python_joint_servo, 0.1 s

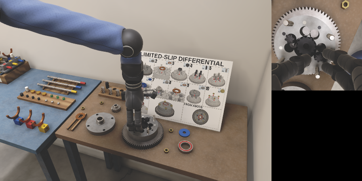R joints 109 4 107 108 66 14 -1, 545 -711 882, -3 0 -100, -94 35 3, 20, tips 0 -22 176, 15 20 178, -15 21 178. Torso joints 617. Base. Camera -131 -587 1524, 81 -15 -57, -22 -97 -6
arm.servo_j([1.905, 0.064, 1.864, 1.878, 1.157, 0.252, -0.013])
arm.gripper.move(0.020)
arm.move_thumb(0.000, -0.022, 0.176)
arm.move_index(0.015, 0.020, 0.178)
arm.move_middle(-0.015, 0.021, 0.178)
torso.move(0.617)
base.move(0.000, 0.000, 0.000)

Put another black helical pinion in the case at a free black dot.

arm.servo_j([1.947, 0.050, 1.829, 1.887, 1.177, 0.291, -0.016])
arm.move_index(0.015, 0.021, 0.178)
arm.move_middle(-0.015, 0.020, 0.178)
